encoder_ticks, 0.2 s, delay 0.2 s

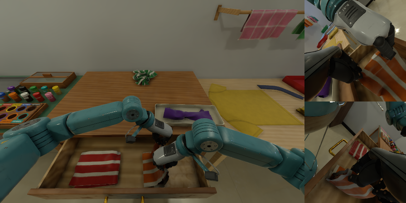R joints 55 39 -66 130 66 -69 -10, 327 -42 841, 0 0 -100, 0 100 0, 0, tips 14 34 124, 21 49 125, 8 49 125. L joints 73 23 -77 103 76 -60 -16, 420 -42 850, 0 -2 -100, 0 100 -2, 0, tips 16 -37 125, 22 -50 126, 4 -46 125. Torso joints 247. Base. Head 0 42. Camera 177 0 1308, 74 0 -67, 0 -100 0
2678,2489,1298,3532,2794,1258,1932,0,14,34,124,21,49,125,8,49,125,2882,2305,1171,3222,2915,1365,1865,0,16,-37,125,22,-50,126,4,-46,125,247,0,0,2048,2049,2527

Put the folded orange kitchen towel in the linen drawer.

2637,2551,1289,3522,2791,1300,1866,0,18,64,111,19,29,115,5,40,120,2849,2249,1150,3158,2875,1403,1858,0,19,-69,110,19,-29,115,5,-37,119,247,0,0,2048,2049,2527
